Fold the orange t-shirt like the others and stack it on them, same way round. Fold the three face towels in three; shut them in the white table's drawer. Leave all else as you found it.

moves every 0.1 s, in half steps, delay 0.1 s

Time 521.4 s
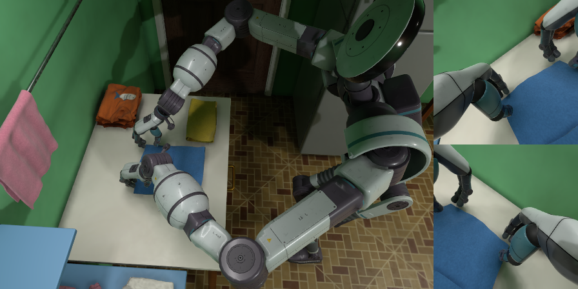C554 R431785460501600495400501494032t521532653i530584654m506584654e527688546 L424782413501600505597500478032t521468653i530416654m506416655e518710312

R486518502 L486518502
hold
L498502501
R500498500
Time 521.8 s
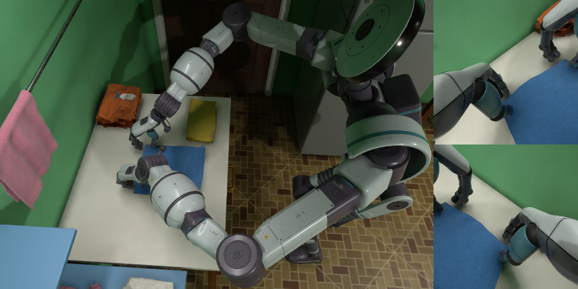C554 R428788460500600495400500495032t521532653i530584654m506584654e527690545 L422785413501600505597500478032t521468653i530416654m506416655e517711314

hold
hold
R500504500 L499504498
R500506500 L499508498
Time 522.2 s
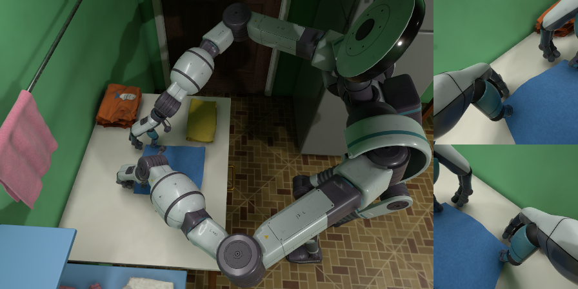C554 R428788460500600495400500495032t521532653i530584654m506584654e527690545 L422785413501600505598500478032t521468653i530416654m506416655e517712314

R500506500 L500510500
R500506500 L501508502
L500504500
hold
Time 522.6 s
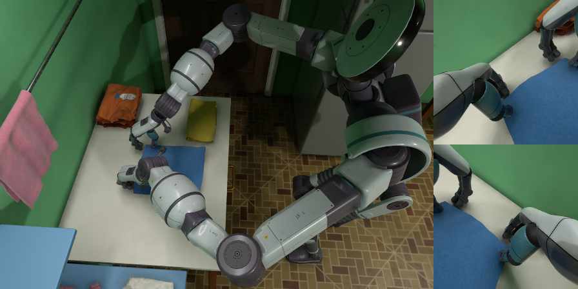C554 R428789460500600495400500495032t521532653i530584654m506584654e527691545 L422787413501600505598500478032t521468653i530416654m506416655e517712314

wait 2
R500502500 L500502500
R500504500 L500504500
R499506498 L500506500
R499506498 L500506500
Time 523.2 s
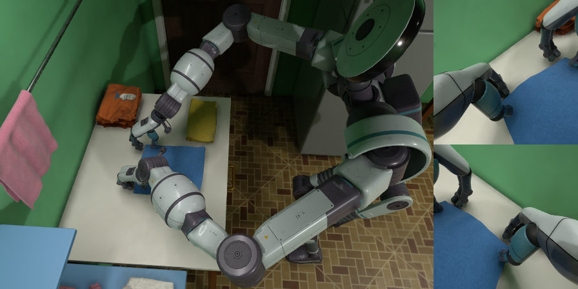C554 R428790460500600495400500495032t521532653i530584654m506584654e527691545 L422788413501600505598500478032t521468653i530416654m506416655e517713314

R500506500 L500506500
R500506500 L500506500
hold
R500504500 L500506500
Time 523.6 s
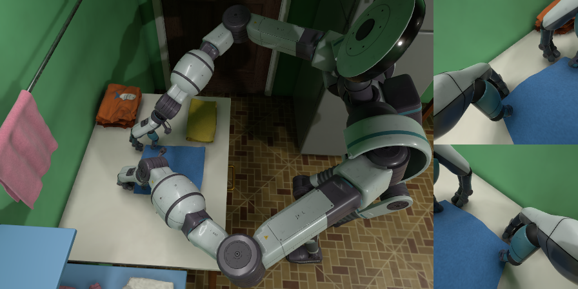C554 R428791460500600495400500494032t521532653i530584654m506584654e527692544 L422788413501600505598500478031t521468653i530416654m506416655e517713314

hold
Lt500500501
Lm499500500
Rt500503500i500497500m500497500 Lt500497500i500503500m500504499
Rt500504500i500496500m500495500 Lt500494500i500504500m500505500
Ri500496500m500495500 Li500504500m500505500
Rt500504500i500496500m500495500 Lt500495500i500505500m500505500
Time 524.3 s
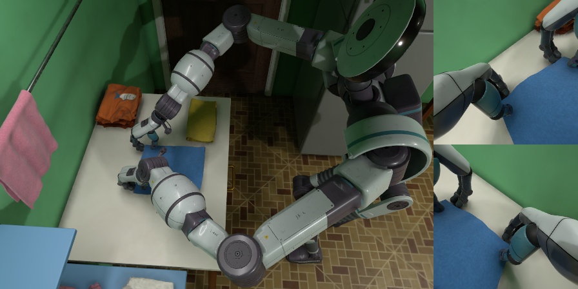C554 R428791460500600495400500494024t521535653i530581654m506580654e527692544 L422788413501600505598500478024t521464654i530420654m506421655e517713314

Ri500496500m500495500 Lt500494500i500504500m500505500
Rt500503500i500496500m500495500 Li500505500m500505500
R498506501t500504500i500496500m500495500 Lt500494499i500505500m500505500
Ri500496500m500495500 Lt500493499i500505500m500505500
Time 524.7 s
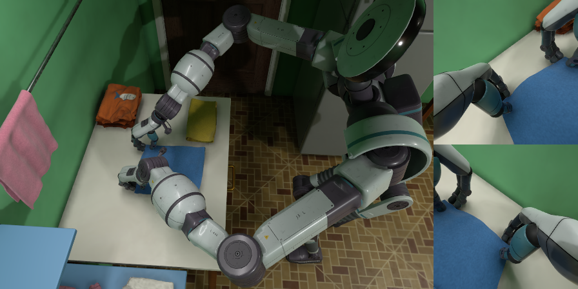C554 R428791460500600495400500495017t521538653i530576654m506574655e527692544 L422788413501600505598500478016t521461654i530424655m506426655e517713314

Rt500504500i500495500m500495500 Lt500498500i500505500m500505500
Rt500504500i500495500m500495500 Li500505500m500506500
R498506501t500504500i500495500m500495500 Lt500501500i500506500m500506500
Rt500505500i500495500m500495500 Li500506500m500506500
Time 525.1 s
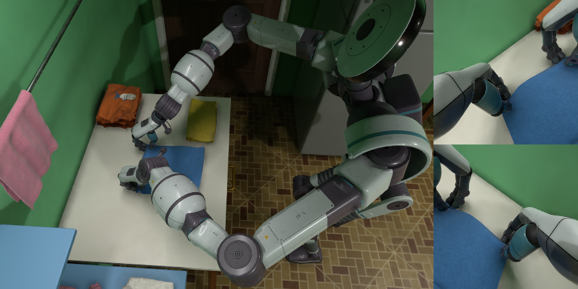C554 R428791460500600495400500495008t521542653i530571655m506568655e527692544 L422788413501600505598500478007t521458654i530430655m506432655e517713314

Rt500505500i500495500m500494500 Li500506500m500506500
R498508501t500506500i500494500m500494500 Li500507499m500505499
Rt500506500i500494500 Lt500493498i500505498m500503498
R498508501t500504499i500496499m500498499 Lt501482495i500511495m501505497
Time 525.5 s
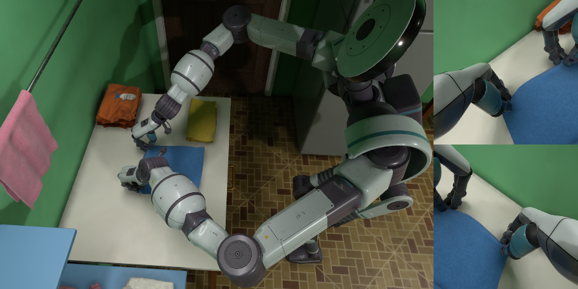C554 R428791460500600495400500495000t521544654i530566656m506562655e527692544 L422788413501600506598500478001t521459653i530436655m506438655e517713314

Rt501515495i499490496m501495497 Lt503473491i499516493m501508496
R501508502t503526491i499485494m501492495 Lt503473490i499515493m501508496
R501506502t504533488i499482492m501490495 L498508501
Li499515493m500505497
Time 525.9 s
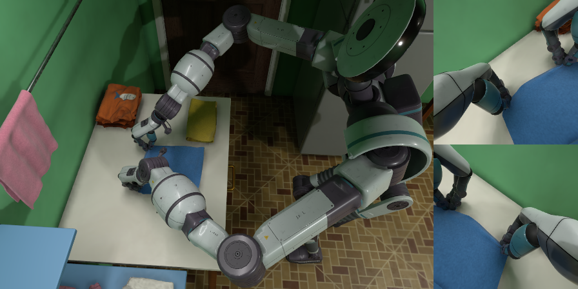C554 R428791460500600495400500494000t521545654i529560654m506561655e527692544 L422788413501600506598501478000t521450651i530440654m507443652e517713314

R498508501
hold
Lt504478491
hold
hold
R499506502
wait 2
R498508501
L499506496
hold
L498508499
L498508499
hold
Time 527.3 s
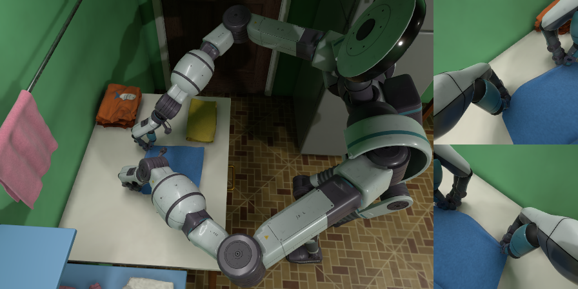C554 R428791460500600495400500495000t521545654i529560654m506560655e527692544 L422788413501600506597501478000t520450651i528439654m506443652e517713314

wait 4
R501500502 L499502498
R501494502 L501494498498500501500
R502484501501500502500 L504484499499500502500
R506474500499500504500 L508474500
R510466499499500504500t504532487 L513468501501500504500
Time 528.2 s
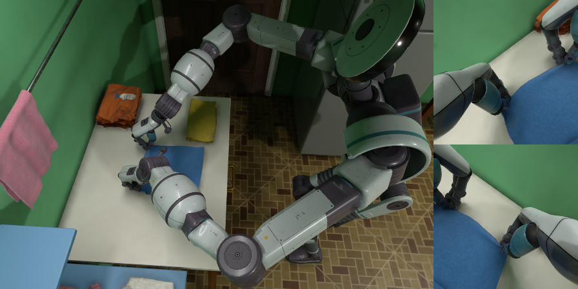C554 R428788460499600495400499494000t520545654i529559654m506560655e528691546 L422786413500600505597501478000t520450651i528438654m506443652e518712313

R510466499501500504500 L513466501499500504500
R512468499501500504500 L515468500499500504500
R512470499501500504500e507480511 L514468498501500504500
R514470498502500506500e510480514 L516468498501500504500
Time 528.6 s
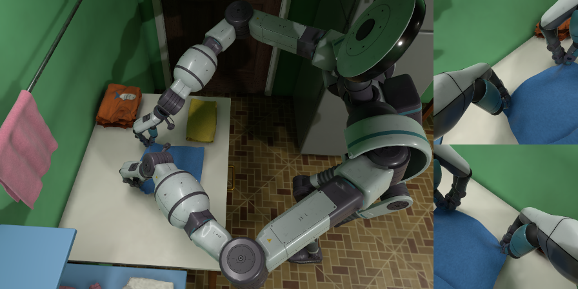C554 R431781460496600495400495495000t520545654i529559654m506560655e530688549 L425779413496600505597505478000t520450651i528438654m506443652e519710309

R518468497500500506500e510484514 L518468499500500506500
R522470498500500506500 L520470499500500506500
R522472498 L522470498501500504500e509486481
R522476498501500504500 L520472499501500504500i501515493m501501498e509486481
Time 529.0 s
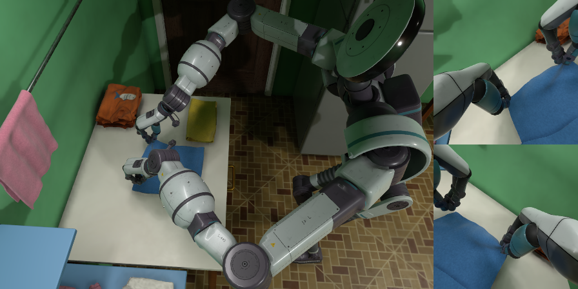C554 R434775460491599495401491495000t520545654i529559654m506560655e532685553 L429772413492600505597509478000t520450651i528438654m506443652e521708306

R520478499501500504500 L520478499499500504500e508492485
R518482497501498504500 L518486499499500504500e507496488
R512486499501500504500 L512488499t503482493i497512494m500502498
R508494500501500502500 L506494498t502490496i497507497m499500500
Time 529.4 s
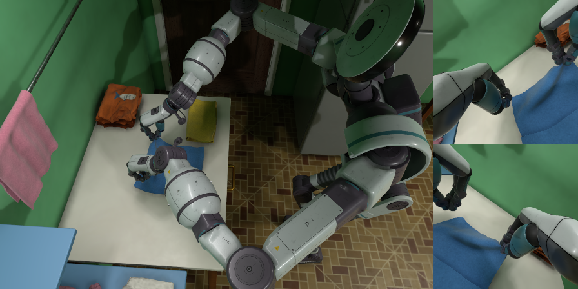C554 R438770459488599496401488494000t520545654i529559654m506560655e534684555 L433768412489599505597512478000t521448651i532439654m507441652e523707303

Lt501497499i499503499m499498501
Lt500505500i501499500m499496502
Lm499496502
R498502501 Li500499500
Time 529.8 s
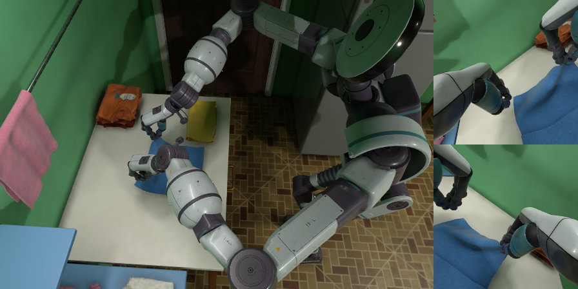C554 R439770459487599496401487494000t520545654i529559654m506560655e534684555 L433767412489599505597512478000t520450651i531437654m506439653e523706303

R494504500499500498500 L499504502t501505501i501494501m500494501
R488508501499500496500 L494508502501500498500t501511502i500485502m500486501
R482514501498500494500 L490514503501500496500t500515502i500486500m501487500
R478520502500500494500 L486516502500500494500t500512501i499484500m501487500
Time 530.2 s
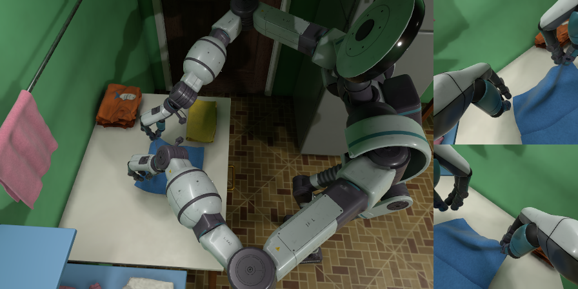C554 R438770459489599495401488494000t520545654i529559654m506560655e534684555 L433768412489599506597512478006t521457652i531430655m505431655e522707303

R476524502500500494500 L486518504500502494500t500506500i499491500m500491500
R476528502498502494500e484504479 L486518502500502494500m500494500
R478530502498502494500e484506479 L486520502500500494500i500499500
R480530501500500494500 L486520502500500494500t501500500i500501499
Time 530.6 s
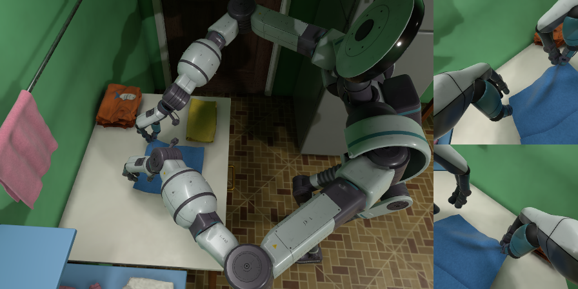C554 R433775460494600495400493495000t520545654i529559654m506560655e531685551 L430771413494600506597507477031t521468653i530416655m506417655e521708306

R482532501500500494500 L488522501498500494500
R484532502499500496500 L490520501499500496500
R486532502499500498500 L492518500
R490530501499500498500 L492516502501500498500
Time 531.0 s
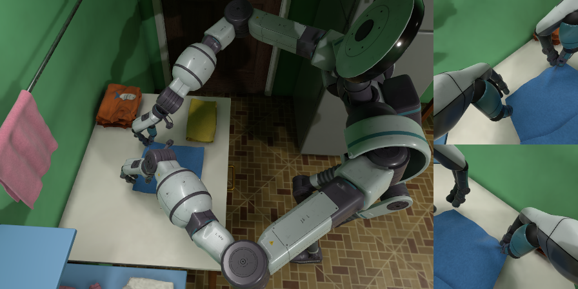C554 R429782460498600495400498495000t520545654i529559654m506560655e528688547 L428776413498600505597503477031t521468653i530417654m506416655e519709309

R492524500499500498500 L492512502e496498507
R496518499 L496510499499500498500
R496508501 L498504499
hold
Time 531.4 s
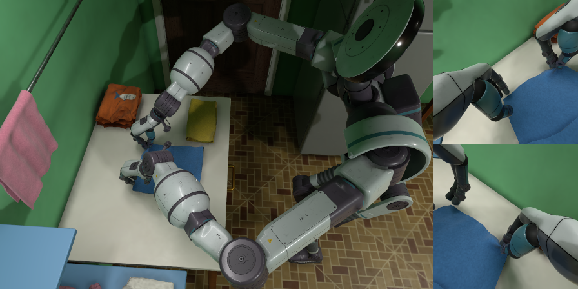C554 R428787460500600495400499495000t520545654i529559654m506560655e527691545 L426778413500600506597502477031t521468653i530417654m506416655e518709310

hold
hold
L498502501t500499500i500501500m500502500
L497508503i499500500m500501500
L495514503t501493499i500504499m500503499
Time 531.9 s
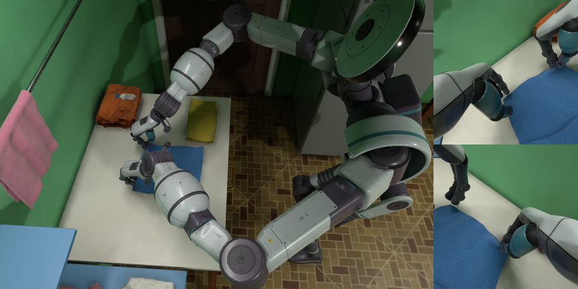C554 R427788460499600495400499495000t520545654i529559654m506560655e527691545 L426779413500600506597501477030t521468653i530417654m506417655e518710311

L495516503t500498500i500502500m500501500
L495518503t500496500i500502500m500502500
L497520503t500492498i500505499m500504499
L498520501t500501500i500499500m500501500
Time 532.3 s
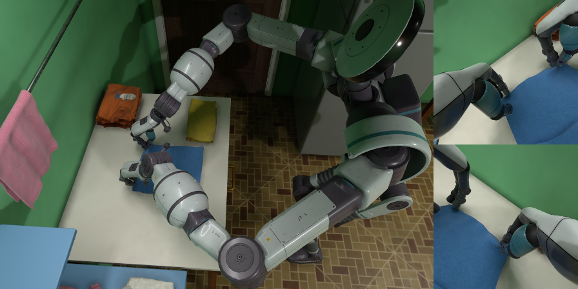C554 R427788460499600495400499495000t520545654i529559654m506560655e527691545 L425783414500600506597501477024t522463653i530420654m506419654e518712312

L498520501i500498501m500499500
L500516500
L501512502
hold
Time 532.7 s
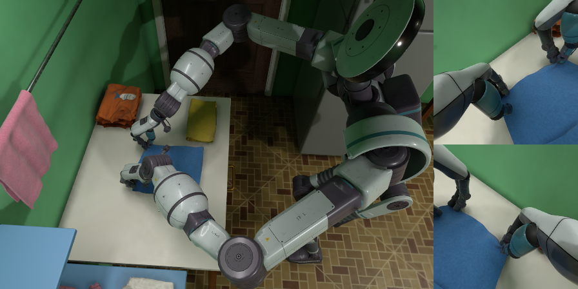C554 R427788460499600495400499495000t520545654i529559654m506560655e527691545 L425786414500600506597501477025t522464653i530419655m506419654e518713313

L500502500
hold
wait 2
L500502500
L500504500
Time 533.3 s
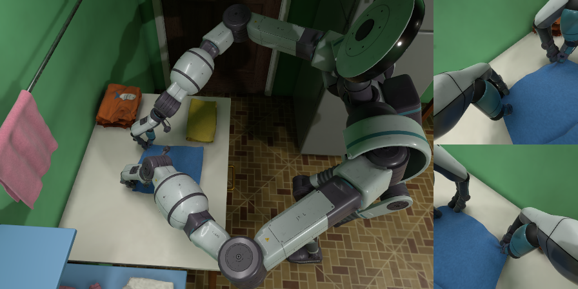C554 R427788460499600495400499495000t520545654i529559654m506560655e527691545 L425787414500600506597501477026t522465653i530419655m506419654e518714313

L500508500
L501508502
L501508502
L500508500t500500501
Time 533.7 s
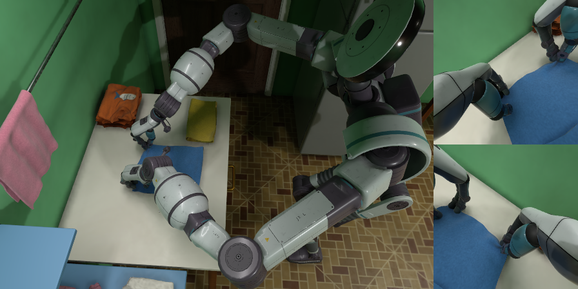C554 R428788460499600495400499495000t520545654i529559654m506560655e527691545 L425788414500600506597501477026t522465653i530419655m506419654e518714313

Lm500499501
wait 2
Lt499501500
Lt500498500i500502500m500501501
Lt500494500i500506500m500505500
hold
Lt500494500i500506500m500505500
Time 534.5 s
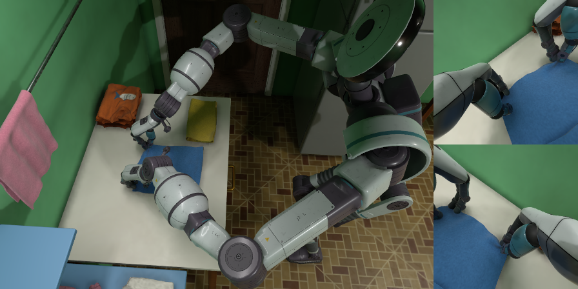C554 R428788460499600495400499495000t520545654i529559654m506560655e527691545 L424788415500600506597501477022t522463654i530421655m506421655e518714313

Lt500494500i500506500m500505501
Lt500494500i500506500
Lt500494500i500507500m500505500
Lt500494499i500507499m500506499
